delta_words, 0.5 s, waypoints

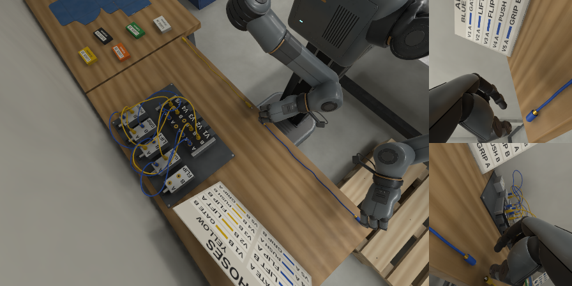R 165 682 361, -38 81 45, -88 -16 -44, 11, tips 17 27 123, 25 65 125, 6 44 75, -13 40 67. L 465 684 -21, 38 76 -53, 65 18 73, 11, tips 17 -27 124, 25 -65 125, 6 -44 75, -13 -40 67. Base. Camera 754, -4 94 34, 100 5 0

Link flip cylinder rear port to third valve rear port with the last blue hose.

R right 2 down 55 near 3 tipaway 3 tipleft 2 open 1t500500500i500501500m500500500r500500500 L left 3 down 54 away 3 tipnear 6 ccw 1 tipright 5 open 1t500500500i500501500m500500500r500500500 B500500500
